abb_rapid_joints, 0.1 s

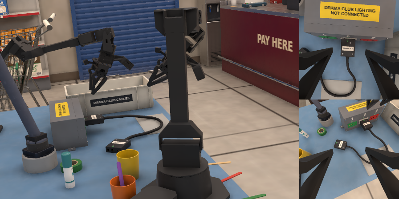R joints 24 3 102 45 84 74, 319 -198 202, -37 60 -71, 85 52 0, 66. L joints 56 46 34 9 121 20, 306 56 155, -30 22 -93, 63 78 -2, 66. Camera -711 -997 522, 75 60 -28, 60 -80 -8
T_ROB_R: MoveAbsJ [24.1,3.2,101.8,44.8,84.5,74.3], vmax, fine, tool0;
T_ROB_R: g_MoveTo 66.0;
T_ROB_L: MoveAbsJ [56.2,46.3,33.9,8.5,120.5,20.1], vmax, fine, tool0;
T_ROB_L: g_MoveTo 66.0;

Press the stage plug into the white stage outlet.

Stop;
